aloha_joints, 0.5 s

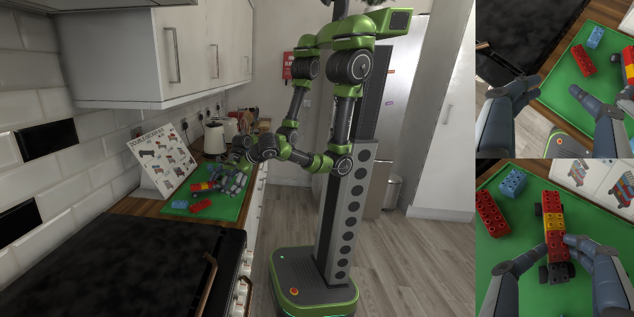R joints -37 13 89 14 -61 93, 589 109 967, 68 -6 -73, 20 -95 26, 23, tips 0 -17 142, 12 21 146, -12 24 147. L joints 15 -8 123 37 -82 79, 526 281 1024, 58 22 -78, 24 -97 -9, 42, tips 0 31 145, 12 -29 147, -12 -29 147. Torso joints 729. Base. Camera 557 1092 1460, -8 -93 -35, -100 9 0
[0.260, -0.141, 2.148, 0.645, -1.429, 1.380, 0.34, 0.000, 0.031, 0.145, 0.012, -0.029, 0.147, -0.012, -0.029, 0.147, -0.641, 0.223, 1.555, 0.247, -1.057, 1.614, 0.18, 0.000, -0.017, 0.142, 0.012, 0.021, 0.146, -0.012, 0.024, 0.147, 0.729, 0.000, 0.000, 0.000]

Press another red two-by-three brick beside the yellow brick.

[0.261, -0.143, 2.153, 0.645, -1.431, 1.381, 0.34, 0.000, 0.031, 0.145, 0.012, -0.029, 0.147, -0.012, -0.029, 0.147, -0.612, 0.213, 1.589, 0.323, -1.085, 1.596, 0.25, 0.000, -0.021, 0.143, 0.012, 0.027, 0.146, -0.012, 0.029, 0.148, 0.729, 0.000, 0.000, 0.000]
